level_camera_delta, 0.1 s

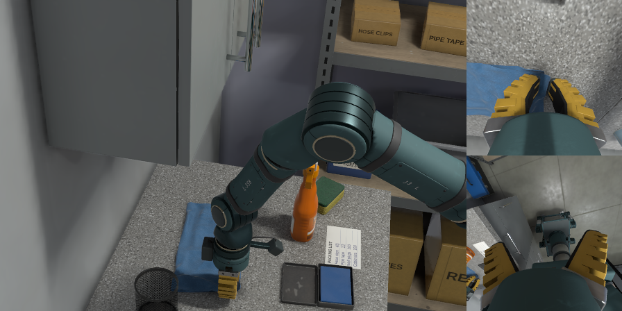R 714 810 1202, 0 100 0, 95 0 -31, 87. L 42 1030 987, 0 100 0, -13 0 -99, 16. Camera 1058, 3 59 81, 100 -5 0

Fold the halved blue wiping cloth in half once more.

L498483502500500500498
